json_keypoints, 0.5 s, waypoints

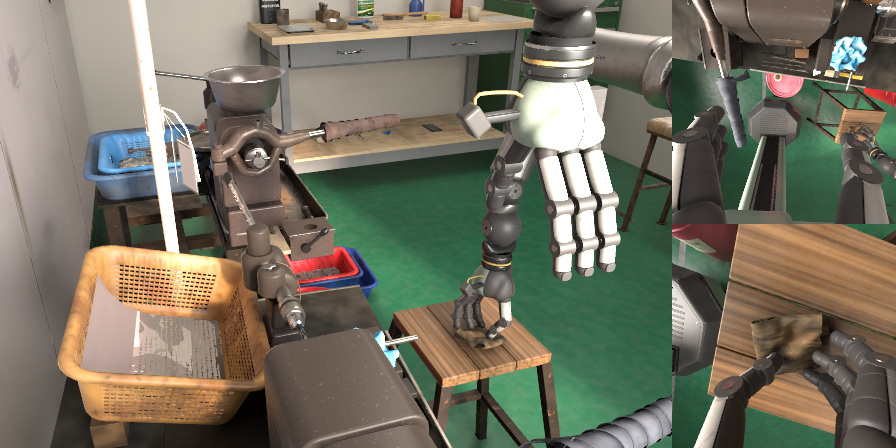R 207 -535 578, 9 8 -99, 39 -92 -4, 33, tips 0 -10 145, 23 60 147, 0 41 147, -23 29 146. L 481 -64 1081, 0 0 -100, 0 -100 0, 126, tips 0 76 145, 23 -74 147, 0 -74 147, -23 -74 147. Camera 832 394 1342, -27 -86 -43, -95 31 -2
{"right": {"points": [196.5, -544.6, 697.2, 196.5, -510.4, 579.1, 217.4, -559.0, 576.9], "thumb": [0.0, -9.8, 145.1], "index": [23.0, 60.3, 146.8], "middle": [0.0, 40.9, 146.6], "ring": [-23.0, 29.1, 146.5]}, "left": {"points": [481.3, -64.2, 1200.7, 481.0, -136.9, 1080.5, 481.1, 9.2, 1080.8], "thumb": [0.0, 75.8, 144.9], "index": [23.0, -74.1, 146.5], "middle": [0.0, -74.1, 146.5], "ring": [-23.0, -74.1, 146.5]}}

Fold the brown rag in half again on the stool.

{"right": {"points": [195.0, -545.1, 716.1, 194.6, -511.7, 597.8, 215.5, -560.4, 595.9], "thumb": [0.0, -9.7, 145.1], "index": [23.0, 60.2, 146.7], "middle": [0.0, 40.8, 146.6], "ring": [-23.0, 29.8, 146.7]}, "left": {"points": [481.2, -64.0, 1200.8, 481.0, -136.9, 1080.7, 481.1, 9.2, 1080.9]}}
